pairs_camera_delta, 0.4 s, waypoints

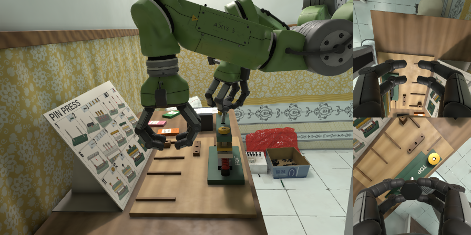R 139 -25 769, -7 88 47, 78 -24 58, 21, tips 18 -21 129, 18 17 129, -18 16 129, -18 -18 129. L -12 60 550, 9 95 30, -99 6 9, 20, tips 18 18 131, 18 -18 130, -18 -18 130, -18 18 130. Base. Camera 420, -9 -95 -31

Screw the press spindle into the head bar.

R: position x=+1 y=+4 z=+0 rotation rx=+0.1 ry=-0.2 rz=+0.6 grip=-15 thumb thumb_x=+0 thumb_y=+7 thumb_z=-3 index index_x=+0 index_y=-11 index_z=-6 middle middle_x=+0 middle_y=-9 middle_z=-4 ring ring_x=+0 ring_y=+13 ring_z=-7 | L: position x=+0 y=+0 z=+0 rotation rx=+0.0 ry=+0.0 rz=+0.0 thumb thumb_x=+0 thumb_y=+0 thumb_z=+0 index index_x=+0 index_y=+1 index_z=+0 middle middle_x=+0 middle_y=+0 middle_z=+0 ring ring_x=+0 ring_y=+1 ring_z=+0 | base forward=+0 left=+0 turn_left=+0.0
